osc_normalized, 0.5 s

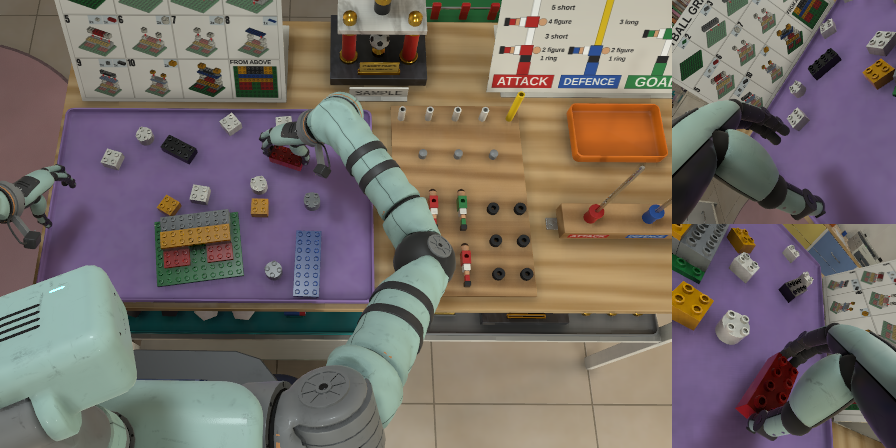R 566 -140 847, 0 0 -100, 31 95 0, 58, tips 13 5 104, 20 76 105, 5 76 105. L 431 249 923, 1 0 -100, -96 30 -1, 66, tips 13 0 105, 20 -79 105, 5 -79 106. Base. Camera 19 -237 1949, 35 0 -94, 1 -100 0

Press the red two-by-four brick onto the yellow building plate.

[-0.388, 0.530, 0.149, 0.002, 0.002, 0.378, -0.08, 0.000, 0.000, 0.000, 0.000, 0.000, 0.000, 0.000, 0.000, 0.000, 0.000, 0.001, -0.003, 0.000, 0.000, 0.000, -0.65, 0.000, 0.000, 0.000, 0.000, 0.000, 0.000, 0.000, 0.000, 0.000, 0.000, 0.000, 0.000]
